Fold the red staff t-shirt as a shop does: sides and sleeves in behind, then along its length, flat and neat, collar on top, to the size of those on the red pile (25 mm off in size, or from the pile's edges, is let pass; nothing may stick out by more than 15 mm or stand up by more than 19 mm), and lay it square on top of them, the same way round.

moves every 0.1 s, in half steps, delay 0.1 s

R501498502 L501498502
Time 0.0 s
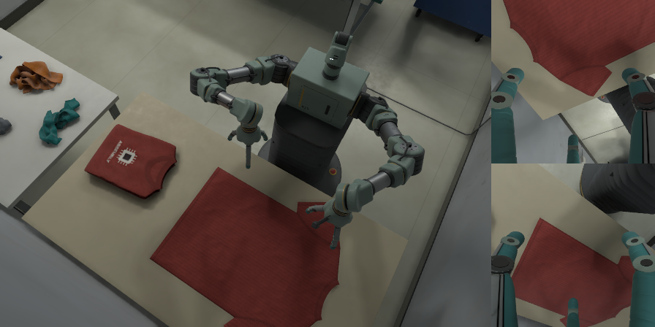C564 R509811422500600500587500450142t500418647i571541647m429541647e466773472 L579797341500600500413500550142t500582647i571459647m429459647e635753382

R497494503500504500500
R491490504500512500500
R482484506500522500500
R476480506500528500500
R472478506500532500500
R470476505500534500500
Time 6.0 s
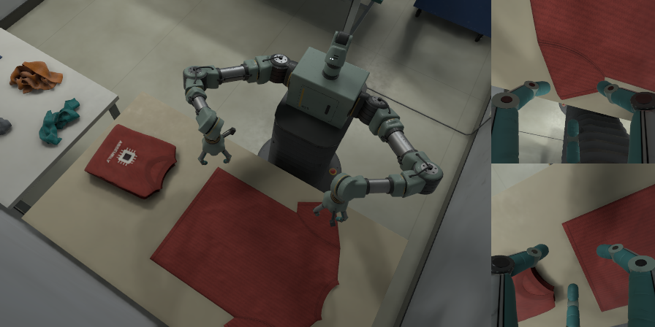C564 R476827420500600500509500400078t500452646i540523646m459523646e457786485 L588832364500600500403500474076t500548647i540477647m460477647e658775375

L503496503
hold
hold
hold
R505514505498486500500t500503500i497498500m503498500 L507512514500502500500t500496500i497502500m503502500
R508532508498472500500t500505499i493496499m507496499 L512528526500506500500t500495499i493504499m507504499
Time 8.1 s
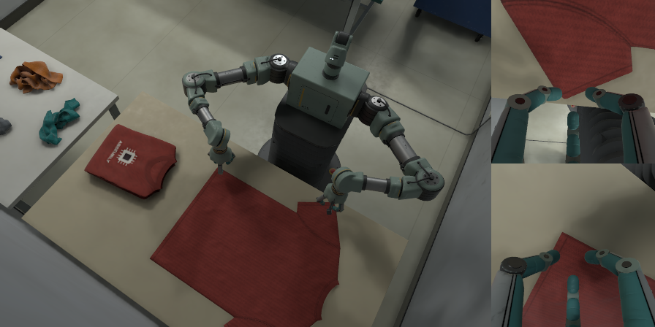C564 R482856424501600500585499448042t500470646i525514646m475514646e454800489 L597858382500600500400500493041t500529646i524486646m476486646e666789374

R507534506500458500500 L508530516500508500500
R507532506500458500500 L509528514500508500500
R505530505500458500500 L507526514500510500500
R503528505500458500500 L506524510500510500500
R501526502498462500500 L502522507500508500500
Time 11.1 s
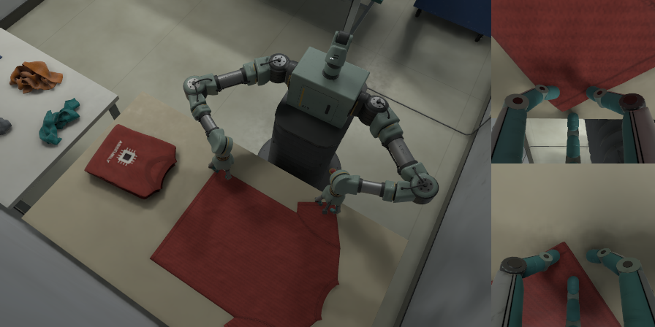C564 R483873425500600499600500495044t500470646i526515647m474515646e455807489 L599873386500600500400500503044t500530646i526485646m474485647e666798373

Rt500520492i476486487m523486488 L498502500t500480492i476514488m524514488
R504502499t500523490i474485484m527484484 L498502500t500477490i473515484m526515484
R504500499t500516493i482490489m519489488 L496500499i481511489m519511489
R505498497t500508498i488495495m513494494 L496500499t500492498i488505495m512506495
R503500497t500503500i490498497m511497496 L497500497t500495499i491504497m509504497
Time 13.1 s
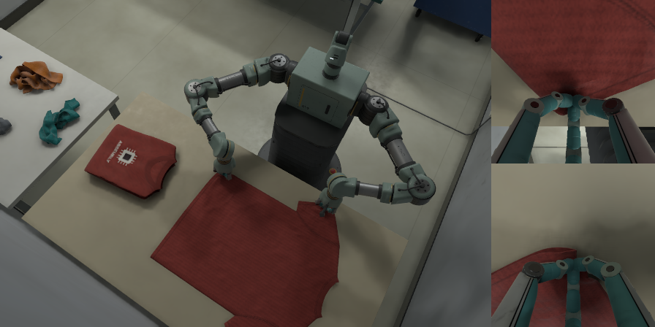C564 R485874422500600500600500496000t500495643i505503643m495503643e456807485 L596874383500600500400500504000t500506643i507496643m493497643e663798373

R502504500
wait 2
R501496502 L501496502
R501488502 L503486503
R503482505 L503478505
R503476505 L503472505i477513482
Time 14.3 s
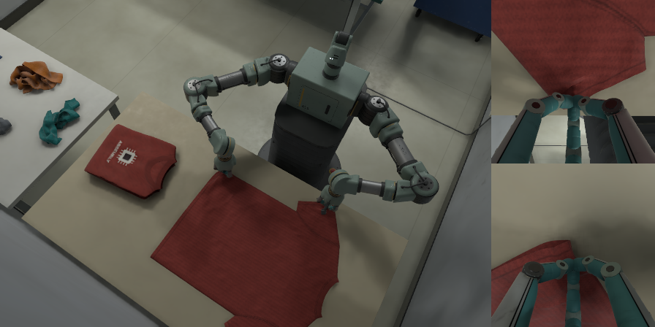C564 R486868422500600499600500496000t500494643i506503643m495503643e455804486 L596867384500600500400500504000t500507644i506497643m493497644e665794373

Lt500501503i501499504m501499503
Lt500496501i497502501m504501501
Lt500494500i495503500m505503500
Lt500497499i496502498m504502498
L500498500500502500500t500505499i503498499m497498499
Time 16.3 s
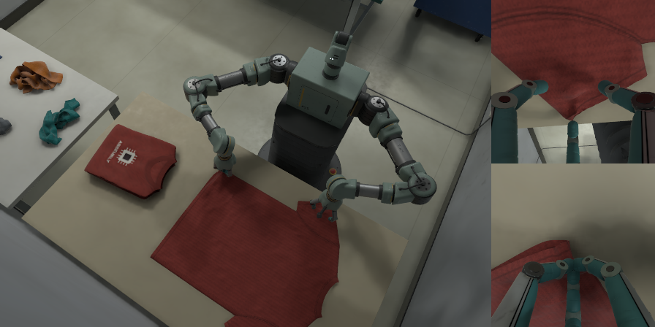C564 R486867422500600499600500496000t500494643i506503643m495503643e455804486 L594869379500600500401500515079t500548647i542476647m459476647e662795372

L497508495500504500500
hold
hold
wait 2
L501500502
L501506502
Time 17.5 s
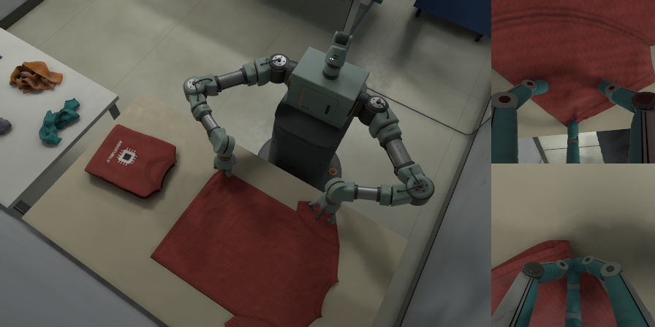C564 R486867423500600499600500496000t500494643i506503643m495503643e455804486 L594873378500600500401500517079t500548647i541476647m459476647e661797372

hold
hold
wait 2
Lt500498500i498501500m502502500
L500504500t500492499i490506499m510506499
Lt500484497i480511496m520512496
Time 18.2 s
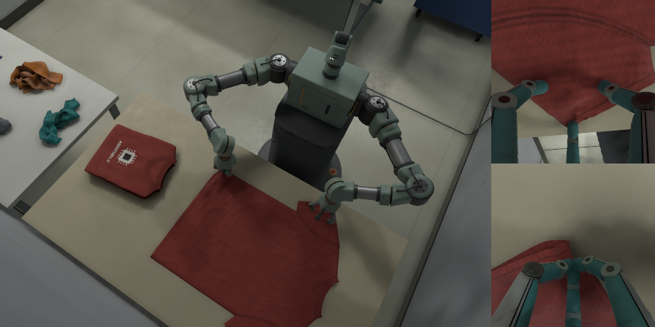C564 R486867423500600499600500496000t500494643i506503643m495503643e455804486 L593873378501600500401501517078t500547647i541476646m459476646e661797372

L498504500t500475494i470518490m530518490
L500504500t500476493i472516489m527516489
L500502500t500485497i485509496m514508496
L498500500t500496500i497502501m502501501
Rt500494504i505503504m495502504 L498498500t500506504i508495506m492495506
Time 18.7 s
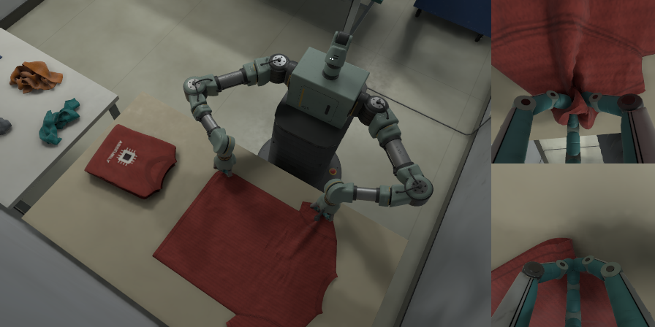C564 R486867422500600499600500496000t500494643i506503643m495503643e455804486 L593874377500600500401500517012t500519640i510494638m490494638e661797372

Rt500497504i502501504m498501504 L501496502t500515505i518490507m483490507
Rt500499503i501500503 Lt500517505i521488507m480488507
Rt500503501i497499501m502499501 Lt500516503i519489504
Rt500505500i495498500m504498500 Lt500512501i515491503m488493502
Rt500503498i497498498m503498498 Lt500508500i512492502m491495501
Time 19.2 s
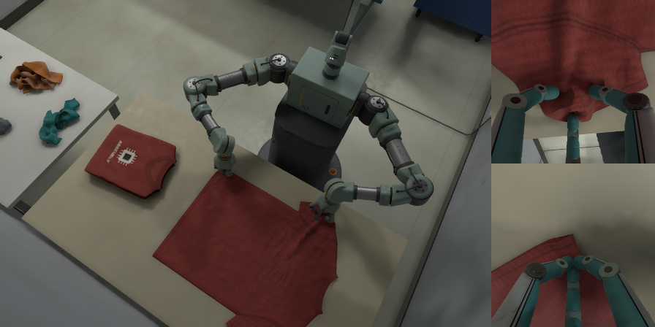C564 R486867423500600499600500496001t500492647i507504647m493505647e455804486 L593873377500600500401500517052t500535646i529484645m471483646e661797372

Rt500507496i492495495m508495495 Lt500508500i481510498m519511497
Rt500505497i494496496m506496496 Lt500495499i469518491m532519490
Rt500505498m506496497 Lt500483495i460523481m540523481
L500504500t500478494i469518481m530518481
Lt500481494i476512485m523512486
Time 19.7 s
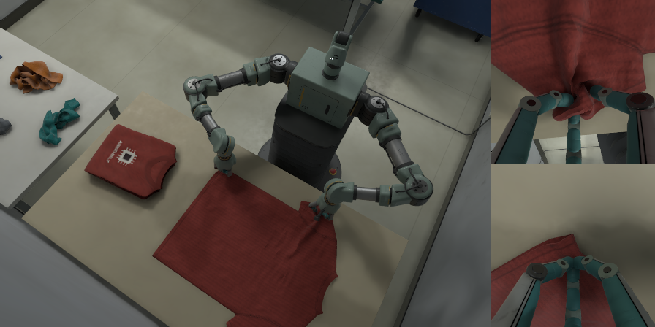C564 R486867422500600499600500496000t500493647i507504647m494504647e455804486 L593874377500600500401500517015t500531643i509500640m492500639e661797372

L498500500t500488497i475508487m524508487
L498500501t500492498i474507486m526507486
L498502500t500491497i472508483m528508483
Lt500489496i470508481m530508481
L498504500t500488495i469508480m530508480
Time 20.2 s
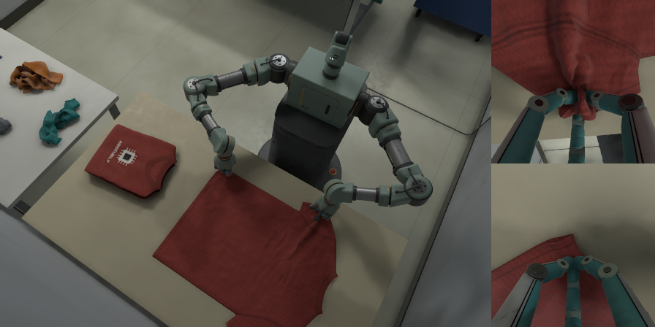C564 R486867423500600499600500496000t500493647i507504647m494504647e455804486 L592874377500600500401500517011t500522642i508505642m492505642e660797372

L499504498t500487494i469508479m531508479
Rm505497497 L497506497t500486494i468509478m532509478
Ri494497497
L500504500t500485493i467509477m533508477
Lm533509476
Rt500504498 Lt500484492i466509476m534509476
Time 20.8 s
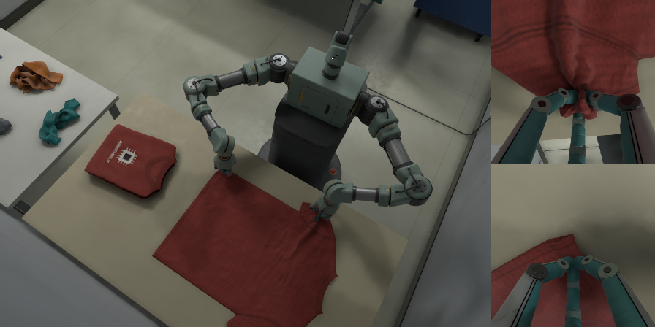C564 R486867423500600499600500496000t500493647i507504647m494504647e455804486 L592874376500600500401500517012t500522643i508506644m492506644e660797372

hold
Li466509475
hold
Ri495497497 Lm535509475
Lt500483492
hold
R504498501t500494500i503502500m496502500 L500506500i465509474
R506498501t500480501i521512502m479513502 Lm535509474
R508498502t500464500i534520500m466520500
R508498502t500464500m469518500
R510500502i520512498
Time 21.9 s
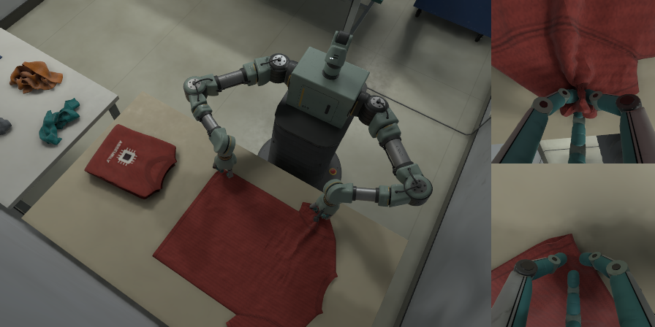C564 R487867423500600499600500496050t500467648i529517648m471517648e455804486 L592873376500600500401500517012t500523644i508507645m492507645e660797372

R510500502t500490499m491505499
R510500502i504502499m497501499
R508500502500498500500
R508502502
R508502502
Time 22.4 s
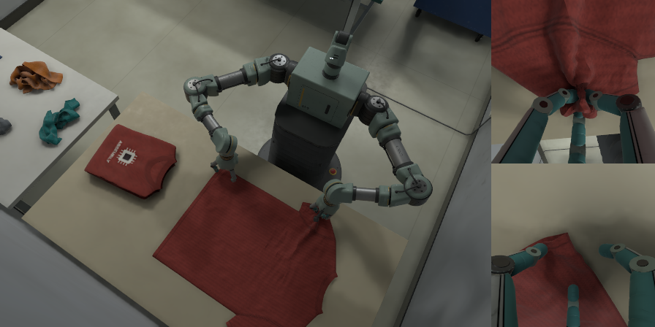C564 R488868423500600499600500496081t500451647i542525646m458524647e456804486 L592873376500600500401500517012t500523644i508507645m492507645e660797372

R508504502
R508504502
R510506502
R510506502502500500500
R510508502
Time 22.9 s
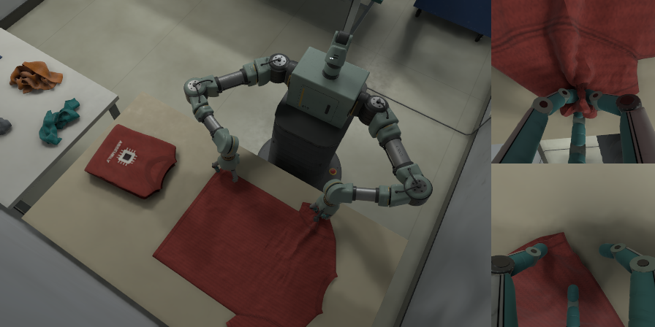C564 R490869423500600499600500496082t500451647i542525646m458524647e456805485 L592873376500600500401500517012t500523644i508507645m492507645e660797372

R508508502
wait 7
R500498500
hold
hold
hold
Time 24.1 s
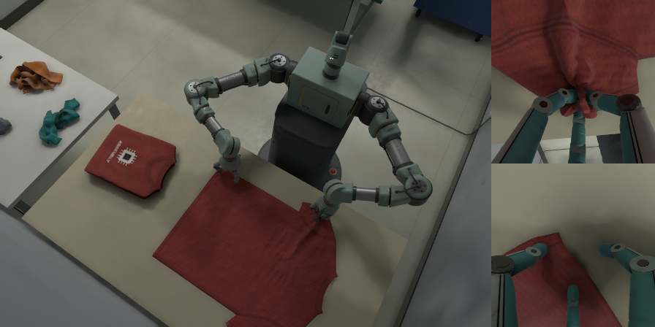C564 R491871423500600500600500496082t500451647i542525646m458524647e456806484 L592873376500600500401500517012t500523644i508507645m492507645e660797372

R500500502
R500504502
R500510502
R502512500
R502512500
R502508500
R502508500
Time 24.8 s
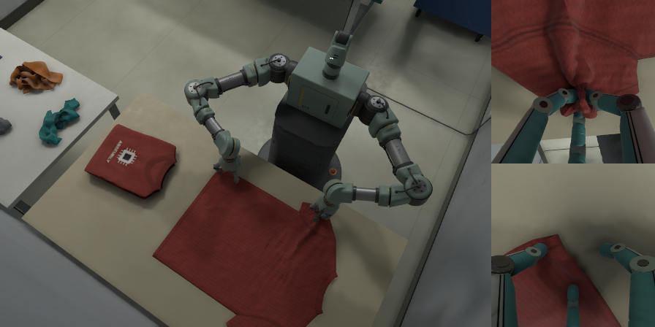C564 R491873423500600500600500496082t500451647i542525646m458524647e456807484 L592873376500600500401500517012t500523644i508507645m492507645e660797372

R501508502m499501500
R501506502
hold
Rt500501500
Rm498501501
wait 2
R500504500t500503500i497498500m503498501
Rt500509499i490494499m510494499
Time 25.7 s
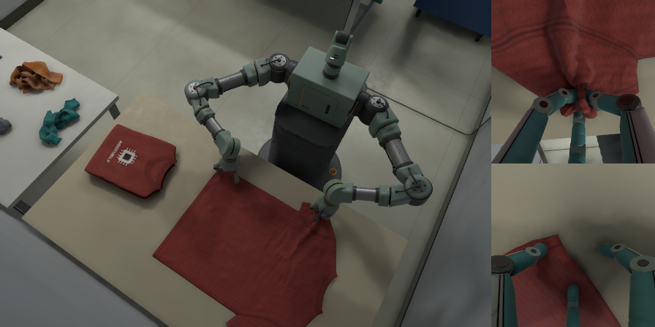C564 R491873423500600499600500496081t500451646i542525646m458524646e456808484 L592873376500600500401500517012t500523644i508507645m492507645e660797372

R502504499t500517497i480488496m520488496
R502506499t500525494i470482490m531482490
R502504499t500522495m526485491
R502502499t500512498i488493497m513493496
R503500497t500503501i499500502m502499501
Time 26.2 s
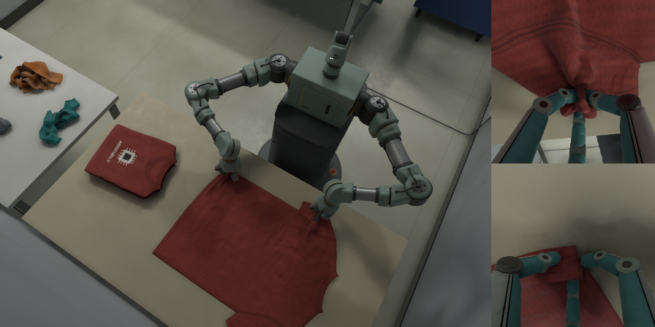C564 R491874423500600500600500496023t500475642i515508639m485508639e456808484 L592873376500600500401500517012t500523644i508507645m492507645e660797372

Rt500493503i509506505m491505505
R501498496t500487505i516509507m484509507
R501500496t500485505i518510506m482510506
R501500496t500489504i511506504m487507504 Lt500482491
R501504496t500491503m491506503
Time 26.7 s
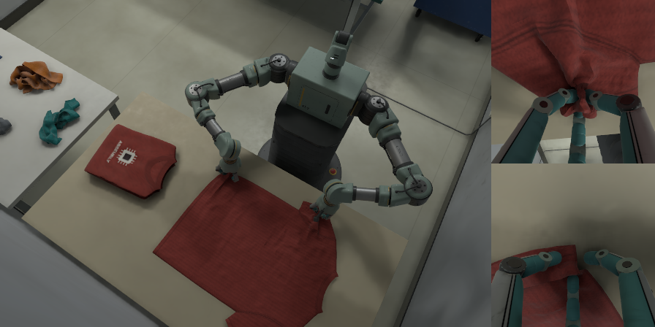C564 R491873422500600500600500496041t500471645i525515645m476514645e457808483 L592873376500600500401500517013t500523644i508507645m492507645e660797372

Rt500496502i499500500m496502502
R500506498t500503499i493496498m505498499
R500506498t500512497i484491495m514492496
R503506497t500520493i476486489m524486489
R503504497t500524490i473484484m528484484 L501506502
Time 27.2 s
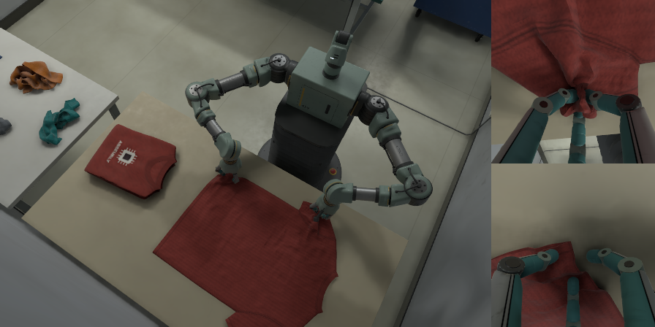C564 R491873421500600500600500496040t500470645i524514645m476514645e457808482 L592873376500600500401500517012t500523644i508507645m492507645e660797372

Rt500517494i481489490m519489490
R500500498t500508498i491495497m509495497
R502500499t500503501i495499501m506498500
R503504497t500504500m506498500
Rt500504501i496500501m505498501
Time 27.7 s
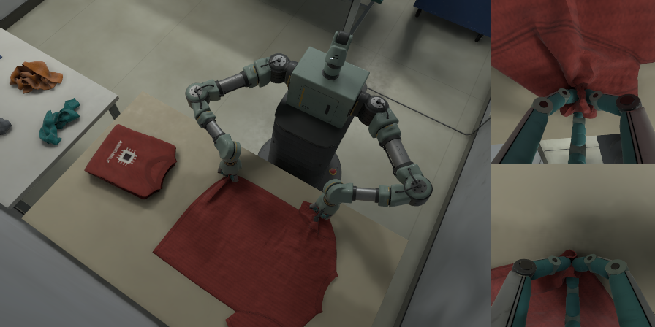C564 R492874420500600500600500496005t500487642i508503640m491504640e457808481 L592873376500600500401500517012t500523644i508507645m492507645e660797372

R501506496t500504500i496500500m504498500
R501506496t500500501i500502502m500500502
R501506496t500497502i504504503m496502503
R503506497t500494504i506505504m494503504
R503504497t500496503i502502502m496501502
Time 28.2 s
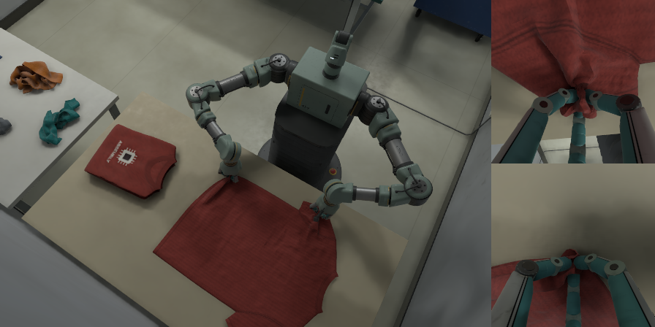C564 R492874419500600500600500496007t500489643i510505643m491506643e458808480 L592873376500600500401500517012t500523644i508507645m492507645e660797372

Rt500502500i494497497m504496498
R500506498t500510495i484492490m514491491
R502506499t500518490i475487482m523486483
R503504497t500518490i476487482m524486482
hold
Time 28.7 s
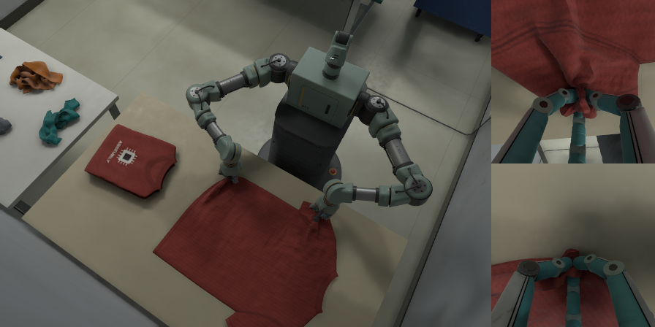C564 R492874418500600500600500496004t500490643i508504643m491506643e458808479 L592873376500600500401500517012t500523644i508507645m492507645e660797372

R503504497t500517490
hold
R502506499
hold
R500504500
hold
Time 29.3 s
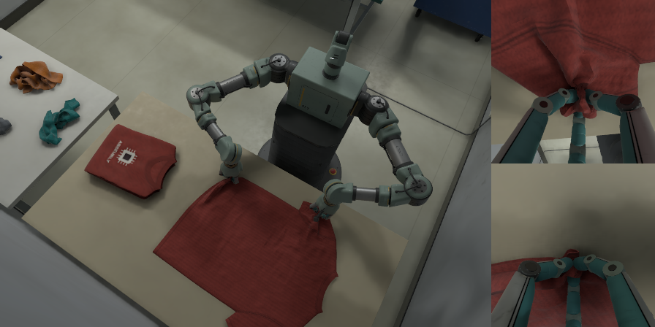C564 R492874418500600500600500496003t500491643i508504643m491506643e458808479 L592873376500600500401500517012t500523644i508507645m492507645e660797372

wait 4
R503498503 L503494503
R504490507 L505482505
R506484510 L506474508
R509480514 L507470512i464510473
R510480519 L507470514m536510473
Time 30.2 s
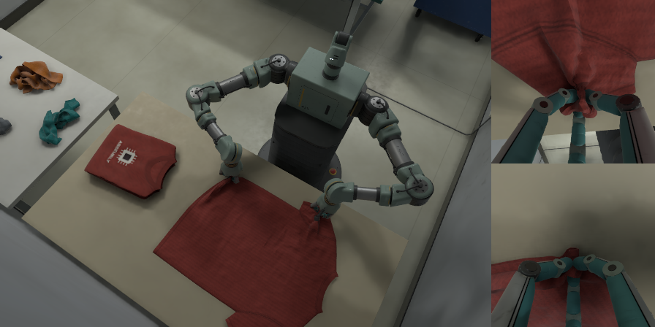C564 R493873418500600500600500496003t500491643i508504643m491506643e458808479 L592871377500600500401500517012t500522644i508506645m492507645e660796372

R510480519 L509472513
R510482519 L509474513
R510484517 L509476513i463510472
R512484519 L509476514
R511484521 L510478517t500481491
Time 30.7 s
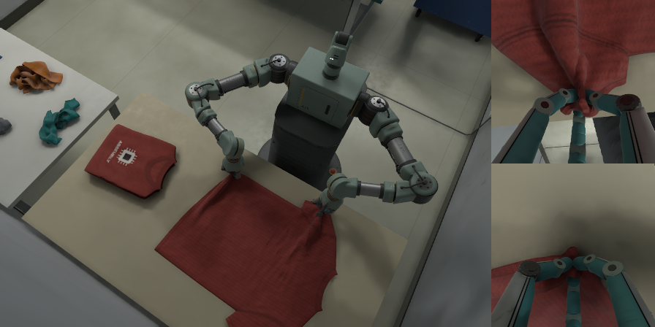C564 R495869422500600500600500497003t500491643i508504643m491506643e457806481 L594865379500600500401500517013t500523644i508507646m492507646e663793373

R513484524 L512478517m537510472
R512486526 L512478517i463510471
R514486526 L512478517m537510471
R514486526 L512478517
R514486526 L512478517
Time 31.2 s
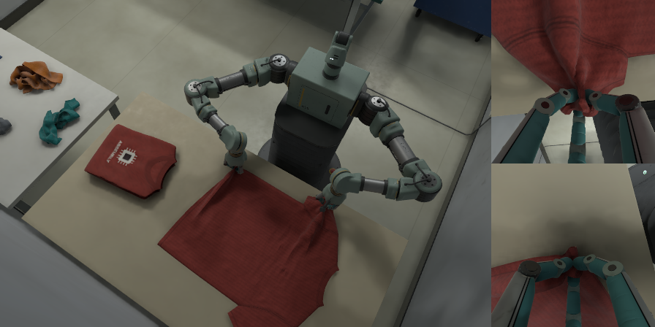C564 R498866427500600500600500496003t500491643i508504643m491506643e456805483 L597861383500600500401500517012t500522645i508507647m492507646e665791374

R513486524 L512480517
R508490516 L509486513
R506494510
hold
hold
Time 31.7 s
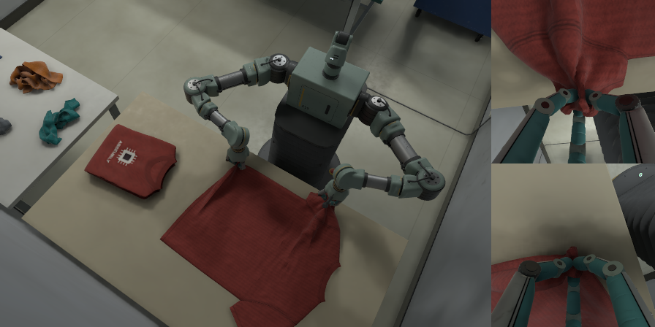C564 R500864431500600500600500496003t500491643i508504643m491506643e456804485 L599858385500600500401500517012t500522645i508507647m492507646e667789375

hold
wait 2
B494500500
B481501500
B464502500
B450502500
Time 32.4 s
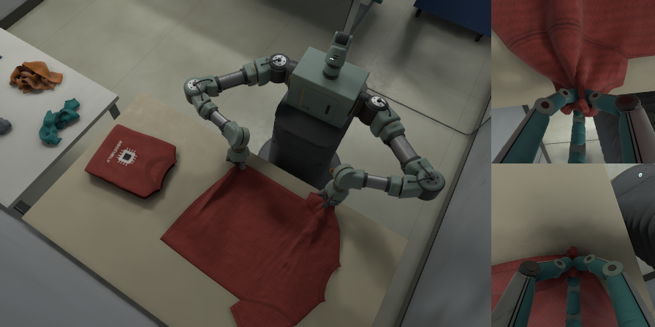C564 R501865432501600501600499496003t500491643i508504643m491506643e457804488 L599859387501600501401501517012t500522645i508507647m492507646e669789377

L507492512 B442502501
B439503501
B443503501
B451502500
B465501500
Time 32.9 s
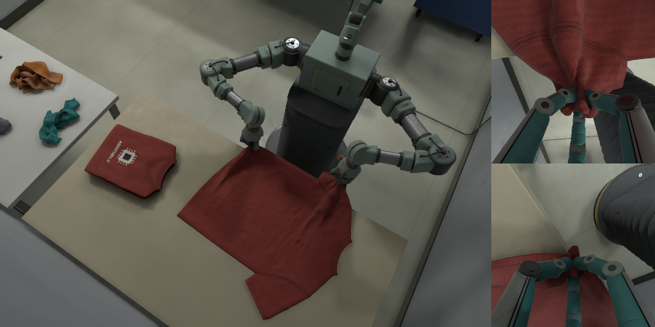C564 R517864457500600500600500497003t500491643i508504643m491506643e472804511 L616858412500600500401500517012t500522645i508507647m492507646e684789401

B481501500
R497500497
hold
hold
hold
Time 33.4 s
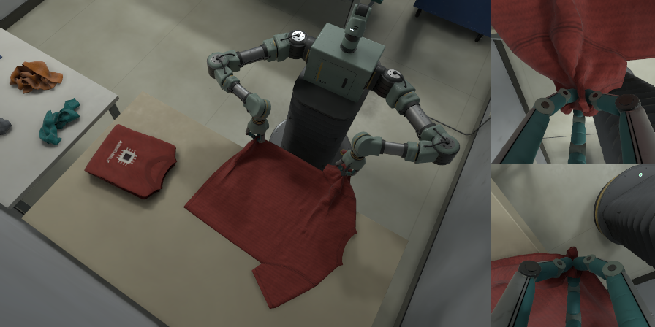C564 R521865464500600501600500497003t500491643i508504643m491506643e477804518 L620859419501600501401500517012t500522645i508507647m492507646e688789408

hold
hold
hold
hold
hold
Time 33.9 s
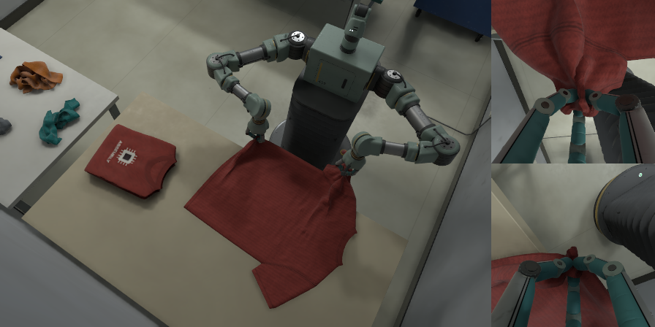C564 R522864465500600500600500497003t500491643i508504643m491506643e477804519 L620858420500600500401500517012t500522645i508507647m492507646e689789409

hold
hold
hold
hold
R497492497502500499500 L496484493502498499500
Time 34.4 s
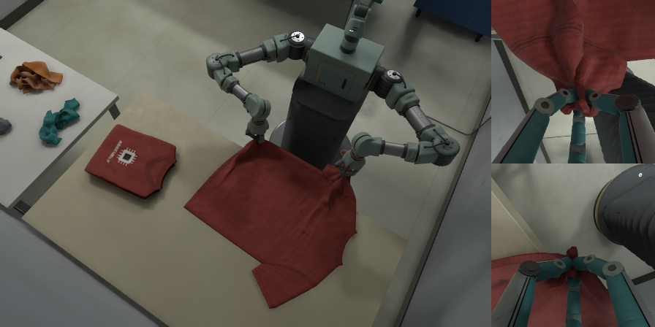C564 R522864464500600500600500497003t500491643i508504643m491506643e477804519 L620858419500600500401500517012t500522645i508507647m492507646e689789409

R494486492507500496500 L489470485505498497500
R491480487510500494500 L485460478507498496500
R491480487510500492500 L483458477507498496500
R489482487510500494500 L481462475507496496500
R491484487510500494500 L482462473507496496500
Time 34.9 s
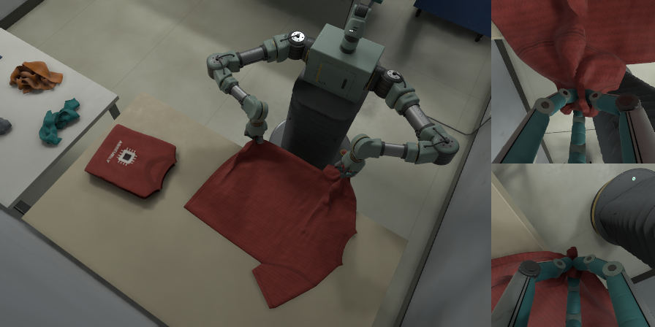C564 R520862462503600505600497497003t500491643i508504643m491506643e478802517 L618853416503600504401502516012t500522645i508507646m492507646e686786408

R491484487510500494500 L480466472508496494500
R489484485510500492500 L480468471508498494500
R489486485510500492500 L478470470507498496500
R487486485510500494500 L479472468507498496500
R489488485510500494500 L479474468505496495500
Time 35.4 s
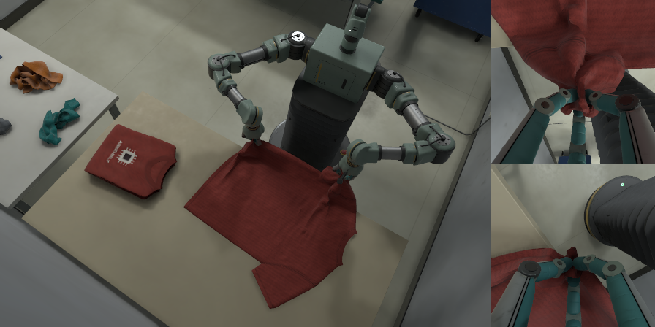C564 R518859459509599513600492496003t500491643i508504643m491506643e479800513 L614846409507599510401505513012t500522645i508507646m492507646e680781407

R487488485510500494500 L479478468506496493500
R489490485512500495500 L477480466505496495500t500481490
R488492483510500494500 L477482466507498496500
R488492483510500494500 L478484464507498496500
R488492483510500494500 L477486466508498494500
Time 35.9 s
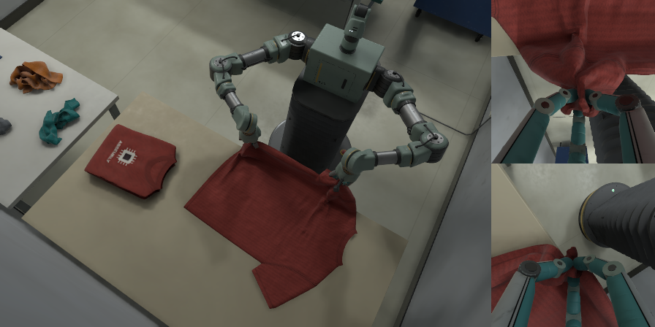C564 R515857455513597521599487495003t500491643i508504643m491506643e481797509 L609841402510598516401508511012t500522645i508507646m492507646e672778407

R490494483510500494500 L476488463505496495500
R489496485510500494500 L476490465505496495500
R490498483510500494500 L478492464505496495500
R487498485510500494500 L477496466508498494500
R488498483510500494500 L476498463508498494500
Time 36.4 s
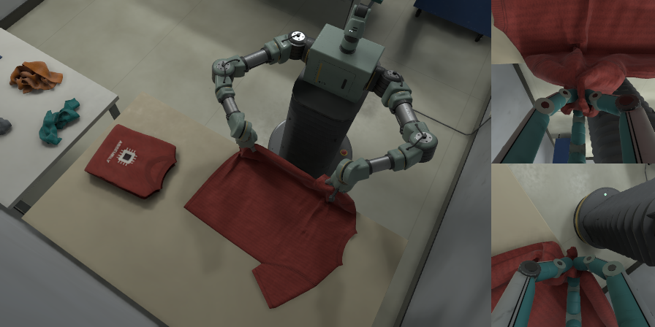C564 R512856451518594529598483494003t500491643i508504643m491506643e485796502 L603839393514596522401512509012t500522644i508507647m492507646e659776406

R487498485510500494500 L477500466507498496500
R492498490507500496500 L485498478
L494498490
Rm524485482
hold
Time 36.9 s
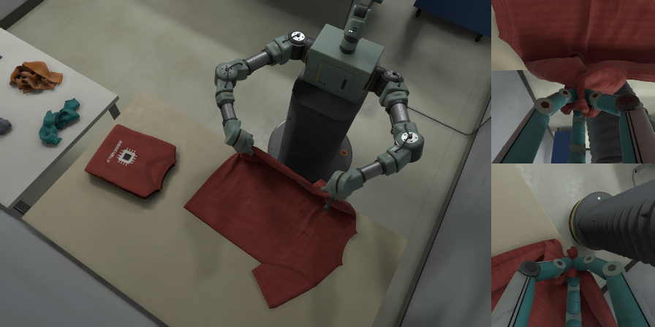C564 R510856448522591535598479493003t500491643i508504643m491506643e487795498 L599839387516595526401515509012t500522644i508507647m492507646e651776406

R501498502
hold
hold
Rt500518489
hold
R501498502
Ri477487481m524485481
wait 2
R503498503
R503498505 L503498505 B501500500
